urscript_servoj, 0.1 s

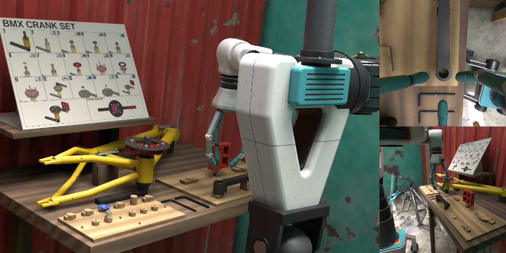R joints 87 61 -81 137 90 -95 -84, 438 -209 111, 0 0 -100, -94 35 0, 45, tips 0 -30 200, 25 14 200, -25 15 199. Torso joints 306. Base. Camera -675 800 531, 76 -61 -22, -60 -79 11
servoj([1.5244, 1.0661, -1.4082, 2.3983, 1.5710, -1.6582, -1.4601])
rq_move(189)
set_thumb([0.000, -0.030, 0.200])
set_index([0.025, 0.014, 0.200])
set_middle([-0.025, 0.015, 0.199])
set_torso([0.306])
set_base([0.000, 0.000, 0.0000])

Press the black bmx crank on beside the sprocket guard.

servoj([1.4875, 1.0803, -1.4299, 2.4059, 1.5180, -1.6349, -1.4688])
set_thumb([0.000, -0.030, 0.199])
set_index([0.024, 0.014, 0.199])
set_base([0.000, 0.000, -0.0002])
